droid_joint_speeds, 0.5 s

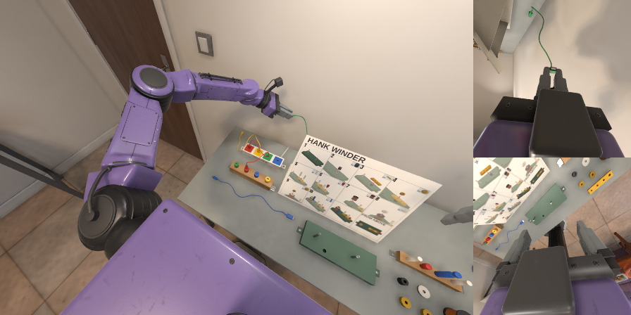R joints 154 77 52 120 65 133 -158, 381 -330 384, 0 0 -100, -48 -88 0, 94. L joints 109 38 49 76 14 -34 96, 689 135 260, 45 -75 -48, 88 47 10, 11. Torso joints 787. Base. Camera 111 38 712, 48 30 -82, 53 -85 0

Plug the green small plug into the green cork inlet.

[0.00, 0.00, 0.00, 0.00, 0.00, 0.00, 0.00, 0.00, 0.36, 0.44, 0.13, 0.38, 0.03, -0.10, -0.01, 1.00, 0.000, 0.000, 0.000, 0.000]
